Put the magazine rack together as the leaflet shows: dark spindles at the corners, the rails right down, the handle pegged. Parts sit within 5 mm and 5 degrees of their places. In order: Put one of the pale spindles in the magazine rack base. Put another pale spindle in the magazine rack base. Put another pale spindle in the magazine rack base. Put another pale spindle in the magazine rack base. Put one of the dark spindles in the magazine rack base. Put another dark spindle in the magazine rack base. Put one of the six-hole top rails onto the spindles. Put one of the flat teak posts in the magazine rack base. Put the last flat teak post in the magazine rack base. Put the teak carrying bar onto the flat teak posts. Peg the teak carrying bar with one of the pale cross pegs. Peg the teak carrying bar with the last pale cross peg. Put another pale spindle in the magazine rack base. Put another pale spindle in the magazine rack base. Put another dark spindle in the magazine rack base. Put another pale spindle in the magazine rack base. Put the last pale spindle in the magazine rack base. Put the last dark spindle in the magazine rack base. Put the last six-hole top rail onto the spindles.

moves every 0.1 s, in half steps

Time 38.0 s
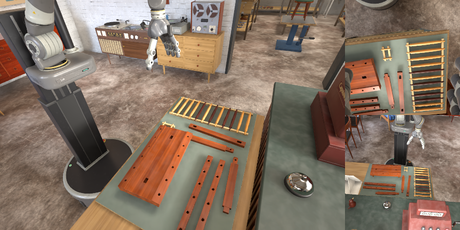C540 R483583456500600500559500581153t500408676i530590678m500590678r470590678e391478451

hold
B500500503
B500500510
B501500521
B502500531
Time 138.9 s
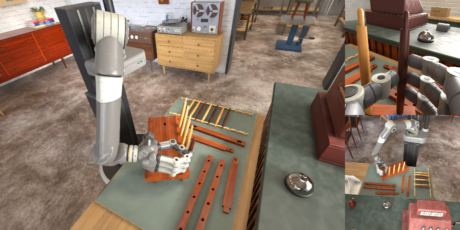C540 R506635351598519507507500400009t500483675i530515677m500515678r470514678e450535394

R497500492501502498500
R493500484501504498500
R489500479500506500500
R487500472499508502500e498502499
R486500469497510501500e498502499
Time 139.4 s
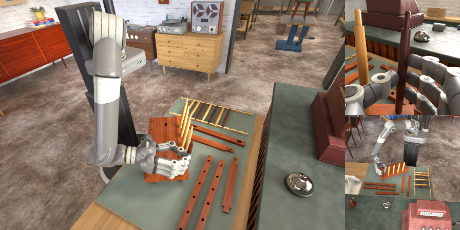C540 R504634348598519503503500400009t500482675i530515677m500514678r470513678e449536393

R486500471498510499500e494502498
R483500472500510500500
R483500472499508502500
R485500473499508502500
R487500478500508500500t500524488
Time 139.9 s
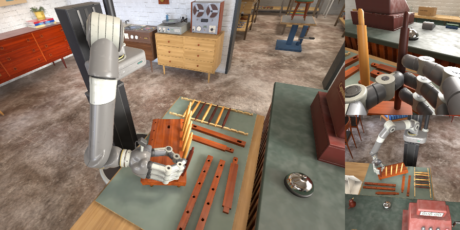C540 R500634341598519496496500400000t500492671i530505673m500510676r470503673e447536392

R496500488t500513494i500498500m500491497r500499500
Rt500490505i500510506m500503502r500510506
R500500500t500495505i500506506m500498502r500506506
Rt500497504i500503504
R500500500t500495502i500504501m500501500r500506501
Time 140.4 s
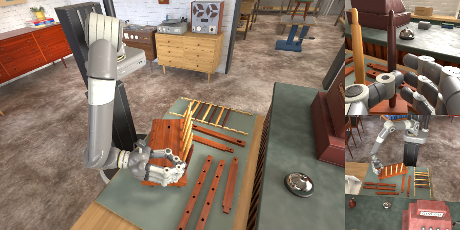C540 R499634339598519494494500400000t500490675i530509678m500512678r470507678e446537392

R497498501t500485501i500513500m500510500r500514500
R490498503t500480500i500514500m500512500r500516500
R489502511500502500500t500480500r500511500
R491506518497504501500t500489500
R495510519495506502500t500499500
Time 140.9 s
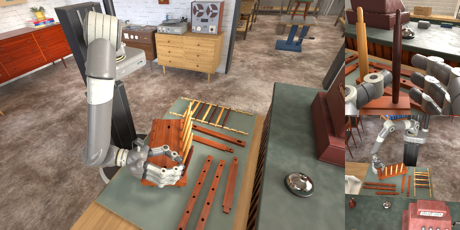C540 R497635342598519493493499400030t500470676i530523678m500523678r470523678e446535392

R496512520t500504501
R508510514497502501500
R520506504t500503500
R526506499
R527506498
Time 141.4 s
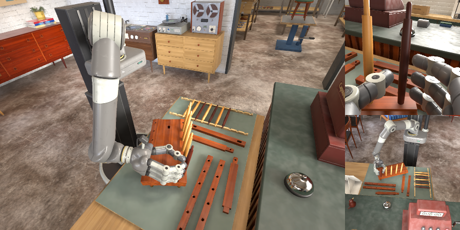C540 R501637344597520490490497401027t500474676i530523678m500524679r470523678e449536393

R520504497
R513502499
R509500499
hold
hold
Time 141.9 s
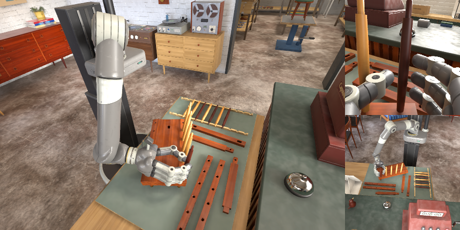C540 R504638344597520490490497401026t500474676i530523678m500524679r470523678e450536393

R499500502t500505500i500494500m500494500r500495500
hold
R500500500t500505500i500494500m500494500r500495500
Rt500505500i500494500m500494500r500494500
Rt500505500i500494500m500494500r500495500
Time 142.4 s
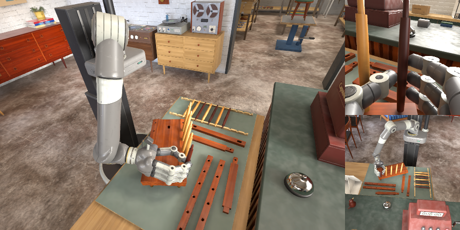C540 R504638344597520490490497401013t500480676i530516679m500516679r470516678e450536393

Rt500501500i500494500m500494500r500494500
Rt500502499i500498499m500497499r500498499
Rt500514494i500493496m500493496r500494497
Rt500525489i500488494m500488494r500489495
Rt500530485i500485493m500484493r500485494
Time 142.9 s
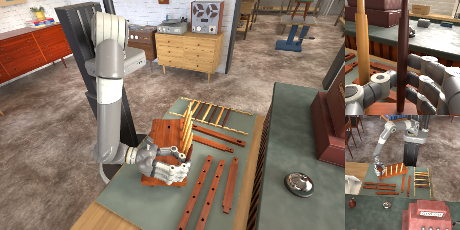C540 R504638344597520490490497401009t500482676i530513678m500514678r470514678e450536393

Ri500485494
hold
Rt500519490i500490496m500488495r500488495
Rm500485495
Ri500496499
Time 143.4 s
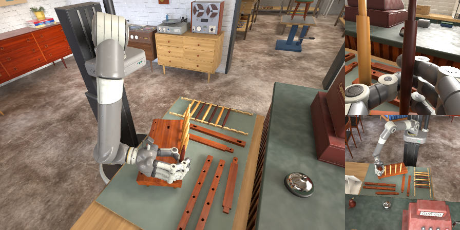C540 R504638343597520490490497401000t500495671i530499672m500512677r470503674e450536393

Rm500484494r500494498
Rt500516491i500497499m500483494
Ri500497499
Ri500497499
R494500500t500517491i500497499m500482493r500494497
R490500494500504500500i500497499
R485500490500506500500i500497499
R481500484502508501500t500517490i500497499m500481493r500495498e496500499
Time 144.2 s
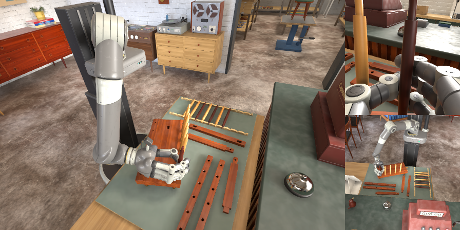C540 R503638342597520488488497401000t500496672i530497672m500512678r470499673e450536393

R478500479502508501500t500518490i500497499r500496499e494500498
R478500479500508500500i500497499e491500496
R476498478500508500500i500497499e489500496
R477498476500508500500t500519489m500480492e489500496
R478500474500510500500e489500496
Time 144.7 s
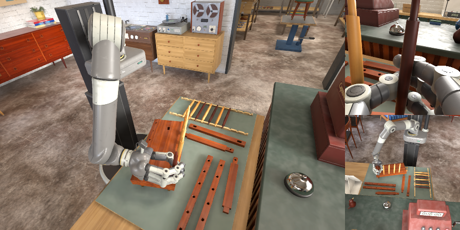C540 R499638337596520482482497402000t500495672i530495672m500512678r470496672e448537392

R477500476500510500500e489502496
R477500476500508500500r500498499e489502496
R475500475500508500500e489502496
R476500473500508500500t500520488
R475500475500508500500
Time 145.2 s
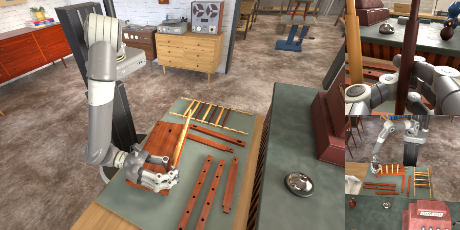C540 R494638332595520475475498403000t500495672i530494672m500512679r470495672e445537391

R475500475500508500500i500499500
R475500475500508500500r500499500
R475500475500508500500
R477500476500508500500
R476500478500508500500
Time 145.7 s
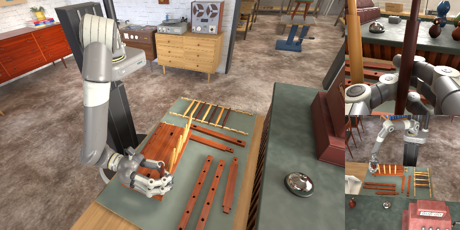C540 R489638327593519468468498405000t500495672i530494672m500512679r470495672e443537390

R476500478500506500500r500499499
R479500481500506500500m500479492
hold
hold
hold
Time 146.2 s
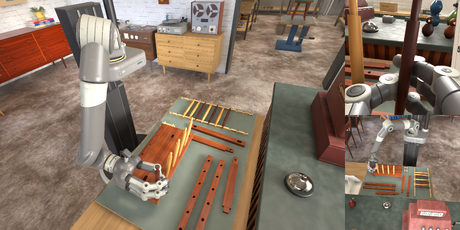C540 R486638324591519465464498407000t500495672i530494672m500512679r470494672e441537390

R500500500
Rt500520488
Ri500498499
Rr500499500
hold
R500500500
hold
Rt500519488m500480492
Rt500518488
Rt500510493i500499500m500489496
Rt500499498i500499500m500501500
Rt500496499i500501500m500504501r500501500
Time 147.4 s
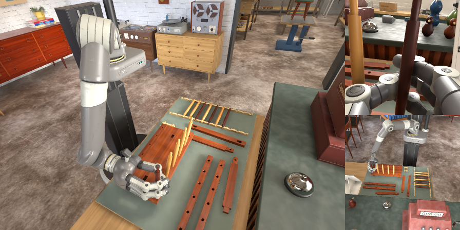C540 R486638324591519464464498407000t500495672i530494672m500513679r470494672e441537390

Rt500495500i500503500m500505501r500503501
Rt500494500i500505500m500506500r500505500
Rt500491501i500513502m500507499r500512502
Rt500483503i500520504m500511499r500523504
Ri500522504m500508499r500522505
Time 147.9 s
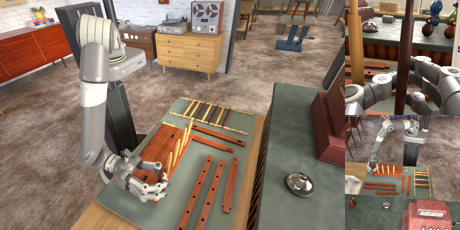C540 R486638324591519464464498407015t500484672i530506674m500522679r470506674e441537390

Rt500489503i500517504m500504500r500517504
Rt500494502i500510502m500500499
Ri500505501r500505501
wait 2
Ri500501500m500499500
hold
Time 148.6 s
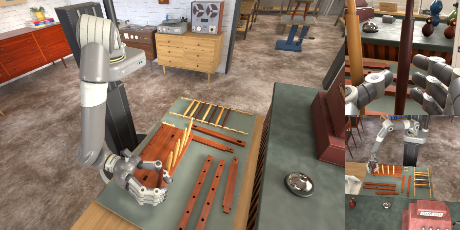C540 R486638324591519464464498407029t500473675i530524678m500525678r470524678e441537390

hold
R484496502
R466492506
R447488514
R441488524
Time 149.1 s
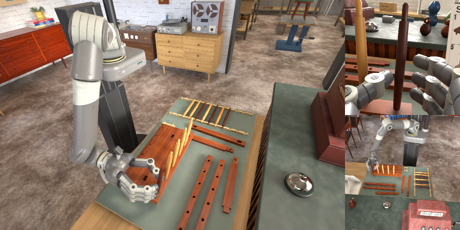C540 R477636326591520464464498407028t500473675i530524678m500524678r470524678e437535389

R450492541503504503500e487472506
R468496554510510508500e511460517
R493498568515518510500e530448529
R507502576521522512500t500503500i500497500m500496500r500496500e545438539
R516504579522524515500i500499500m500498500r500498500e557438548
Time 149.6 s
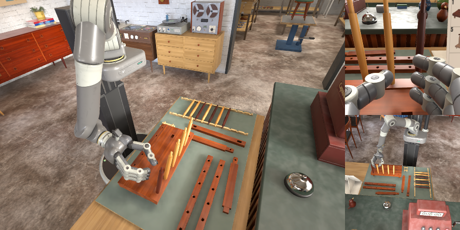C540 R472636343582533454450506414026t500474675i530523678m500523678r470523678e441523395

R524504582522524515500t500512496i500494498m500494498r500494498e563440554
R529502584524524516500t500501500i500499500m500499500r500499500
R536500585526524516500t500509497i500495499m500494499r500494499
R543500583525524514500t500497502i500500501m500501501r500501501e559438581
R547500583525524514500t500503500i500499500m500498500r500498500e556442588
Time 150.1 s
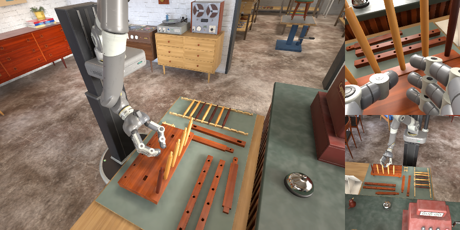C540 R481637367565555447430515431015t500481674i530520677m500519678r470519677e457505413

R552500582527524515500t500496502i500501501m500502501r500502501e548440598
R556500582527524513500e540442601
R561500580525524512500e532448600
R565500577525524512500m500501500e525454600
R570500574526524510500e520462598
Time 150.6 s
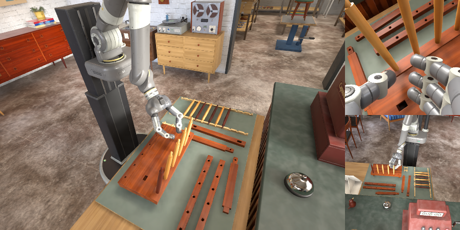C540 R496638389545574450414521454019t500478675i530520678m500520678r470520678e467491440

R575502572526526510500
R579502572526526510500
R582504571526526510500
R583508567524526509500
R585510563522524509500
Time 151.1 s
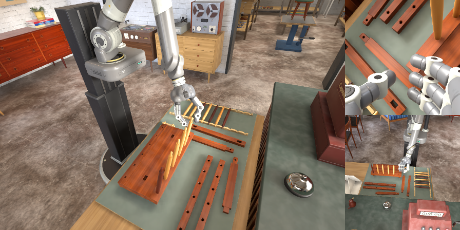C540 R518640408527588461404521482020t500478676i530520678m500520678r470520678e474487463

R582510560522524509500
R579512556523524507500
R583514556521524506500
R585518557521526508500
R585520557522528509500
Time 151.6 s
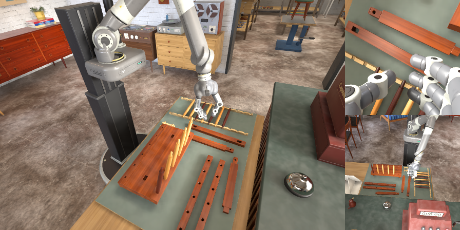C540 R541644425512596476402515510020t500478676i530520678m500520678r470520678e489500488

R584522554522528509500
R578524548523526507500
R574526546523528507500
R573530543521526506500
R571534543521524506500
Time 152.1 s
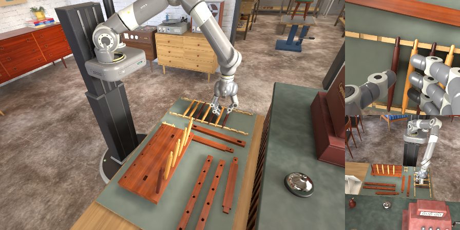C540 R563652439501600494407503538020t500478676i530520678m500520678r470520678e501519492

R554532532515518506500
R532526517510510502500
R514514508504504500500
R504504501
R500500500501500498500
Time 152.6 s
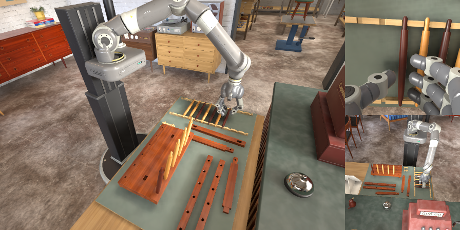C540 R569656443498600500410498544020t500478676i530520678m500520678r470520678e506530490

hold
hold
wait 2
R498500499
hold
hold
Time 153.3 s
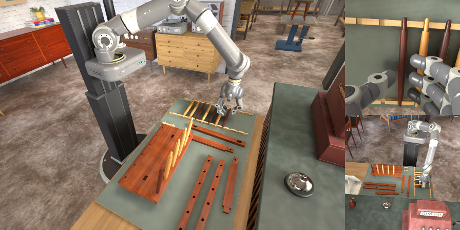C540 R569656443498600500410498544020t500478676i530520678m500520678r470520678e505529490

R504510501
R505524504
R503536503
R500540500
R501532498
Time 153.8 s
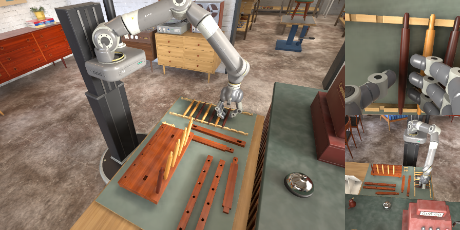C540 R570663444498600500410498544020t500478676i530520678m500520678r470520678e507534489

R500522500t500503500i500496500m500496500r500496500
R500512500t500504500i500495500m500495500r500495500
Rt500504500m500495500r500495500
R498506499t500504500i500501500m500501500r500501500
R500506500t500501500m500502500
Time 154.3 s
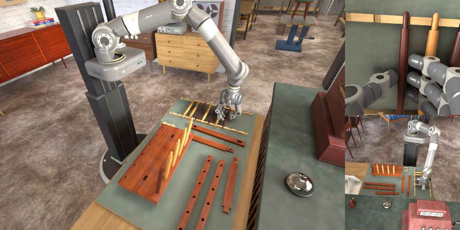C540 R570666444498600501410498544013t500481676i530517678m500517678r470517678e508536489

Rt500509497i500494498m500494498r500494498
Rt500519492i500487496m500487496r500487496
Rt500526487i500483494m500483494r500482494
Rr500484494
R500502500t500526487m500484494r500484494
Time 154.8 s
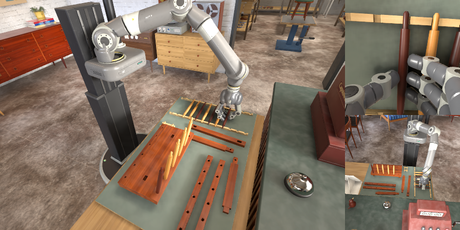C540 R570666444498600501410498544009t500483675i530516678m500516678r470515678e508536489

R500490500
R499476497
R495462492499500497500
R489454483495498496500
R480450464487492490500
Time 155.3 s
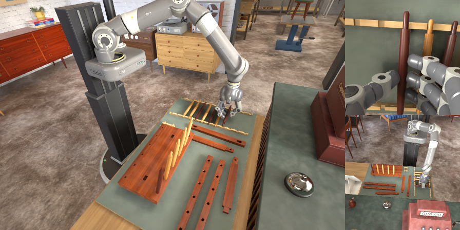C540 R569659442500600499410501544009t500483675i530516678m500516678r470515678e506530490

R469448447480488486500
R462448438476484484500e466428506
R461450435474482484500e463428501
R460452433472482485500e462432494
R458452432472480485500e460436480
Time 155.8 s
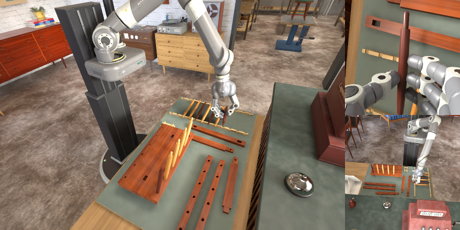C540 R559645424517596478406523527009t500483675i530516678m500516678r470515678e496510490

R458452432473480487500e458438469
R456450431474480490500e456440457
R456454436472478494500e454444452
R457456440470478495500
R458458447471480497500
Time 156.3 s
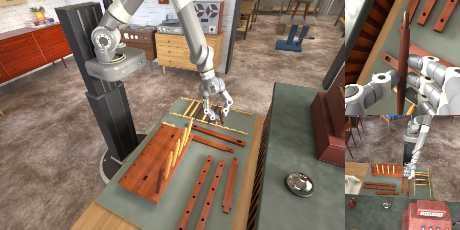C540 R548631406533585459406535499009t500484675i530516678m500516678r470515678e483494477

R458462454470482499500
R461470463469484503500e482482497
R462474470466486504500e493494517
R463478475466488506500e505504536
R463484484467490508500
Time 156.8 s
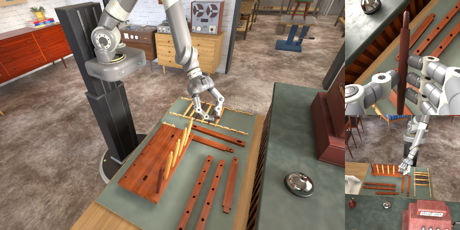C540 R536622395539571441408528474009t500484675i530516678m500516678r470515678e479490478

R465490491465494508500
R466494493465496508500
R467498498464498510500
R468502500463500507500
R469506503463502507500
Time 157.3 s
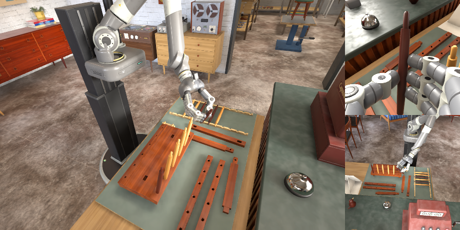C540 R527620393537551422408510463009t500484675i530516678m500516678r470515678e487499495

R470510505463502507500
R472512506462504504500e545608595
R472514506463504503500e538622594
R474518507464504503500e528624584
R474522507467504502500e519620567
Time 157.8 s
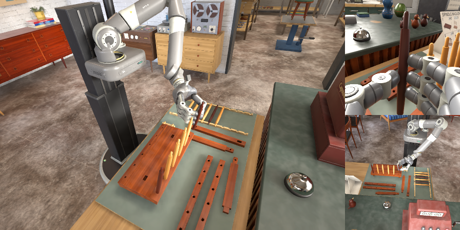C540 R519623394533524409407492464009t500484675i530515678m500516678r470515678e497527517

R479522505476504501500e512596547
R486520503486502499500
R493514502494502500500
hold
hold
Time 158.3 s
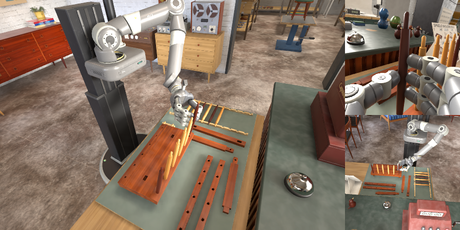C540 R515626395531512406406487467008t500484675i530515678m500515678r470515678e499543524

hold
R497510501498500499500
R495520502497498501500
R495526502497498501500
R495528502
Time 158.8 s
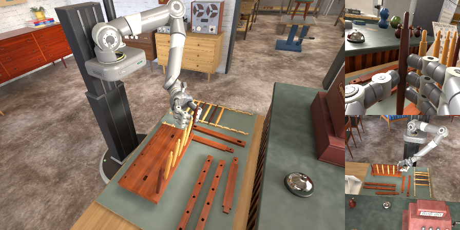C540 R515630396532511406407486467008t500484675i530515678m500515678r470515678e500548525

R495528502
R496522500
R497512501
hold
hold
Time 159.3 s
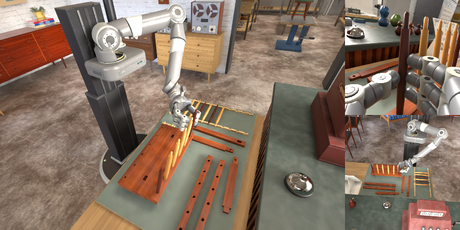C540 R514635396532511406407486467008t500484675i530515678m500515678r470515678e500553525

hold
R500502500t500513494i500493497m500492497r500492497
Rt500499500i500499500m500499500r500499500
Rt500499500i500501500m500501500r500501500
Rt500498500i500503500m500503500r500503500
Rt500497500i500505500m500504500r500504500
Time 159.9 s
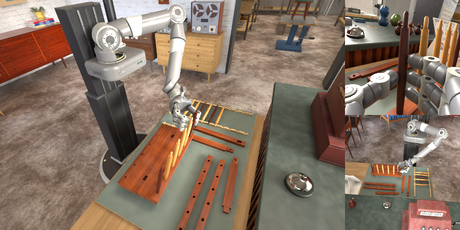C540 R514635396532511406407486467013t500481675i530517678m500517678r470517678e500553525

R499500502t500493500i500507500m500507500r500508500
R495498513
R492496527i500504500
R494488538503500499500
R501476541509500499500m500501500
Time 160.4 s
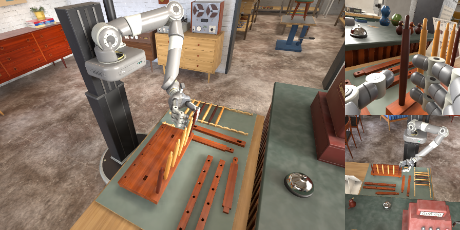C540 R513633403532513406407487466026t500475675i530524678m500523678r470524678e497550529

R520458538519498496500e464412527
R542442531530496495500t500498500i500501500m500501500r500501500e447396531
R552440520534498494500m500501500e449386510
R559444508535500492500e459384480
R563452492536500490500e471384442
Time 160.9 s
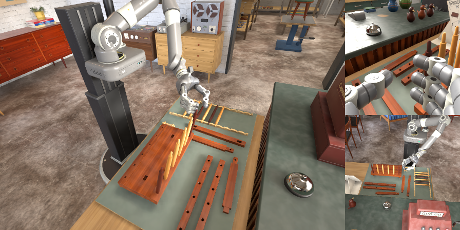C540 R526619409535537414407504463029t500473676i530524678m500525678r470525678e486521532

R564460478537502488500e481388411
R564472463537504488500e491408396
R561482449536506490500e498430390
R552496437535510492500e506448384
R541508428535512492500e511466382
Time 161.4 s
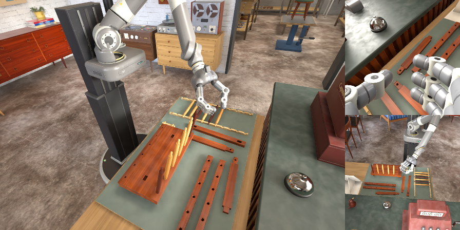C540 R542615396534561428406524475029t500473676i530525678m500525678r470525678e484500505

R529518419535514492500
R518528415534516494500
R504538412533516498500
R492546409534518500500
R484550410534518500500
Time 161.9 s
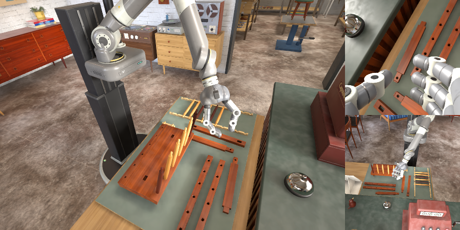C540 R544625372525580446405530501029t500473676i530525678m500525678r470525678e490502476

R474552413533518502500e510534390
R464552417533518504500
R456552421532520506500
R454552426532518506500
R451550432531518508500
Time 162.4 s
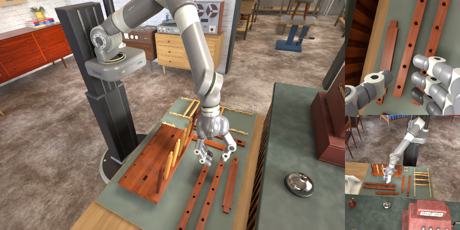C540 R533640350512595470406520527029t500473676i530525678m500525678r470525678e494516449

R447546439533518509500
R446544445533516509500
R445544449531514508500
R446546456527514508500
R460538471519510505500
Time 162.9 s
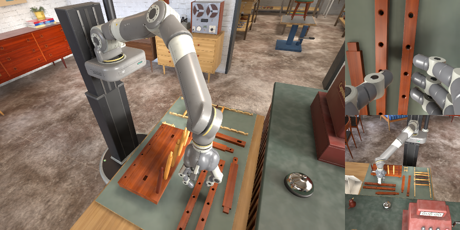C540 R517653337500600497410502544029t500473676i530525678m500525678r470525678e490536424

R476528484512504502500
R490514494
hold
hold
R502512501
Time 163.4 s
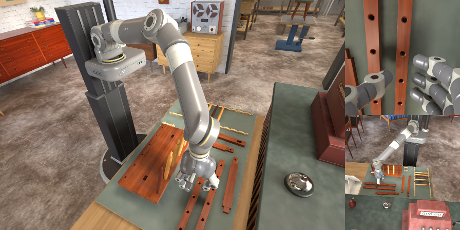C540 R516655335500600500411500545029t500473676i530525678m500525678r470525678e487541419

R502524501
R502536501
R502538501498500499500
R499532502
R500522500t500503500i500496500m500495500r500495500
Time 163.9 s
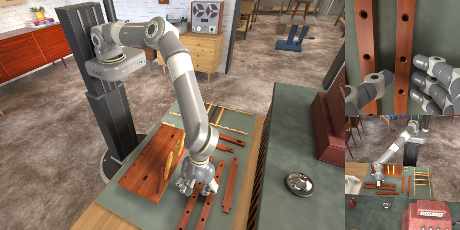C540 R516664336500600500411500545029t500473676i530524678m500525678r470525678e488547418

R500512500t500504500r500494500
Ri500496501m500495500r500494500
Rt500504500i500495500m500494499r500494499
Rt500499500i500495500m500499500r500499499
Rt500501500i500499500m500499500r500498500
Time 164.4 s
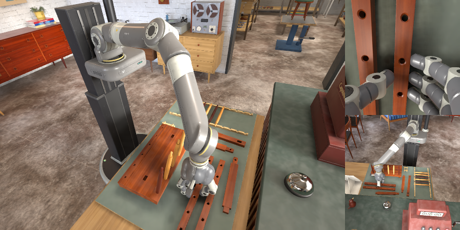C540 R516666336500600500411500545022t500474676i530519679m500520678r470520678e488548417

Rt500509497i500496498m500496498r500495498
Rt500518494i500492497m500491497r500490497
Rt500524490i500488495m500488495r500487495
R500500500m500488496
Ri500488496
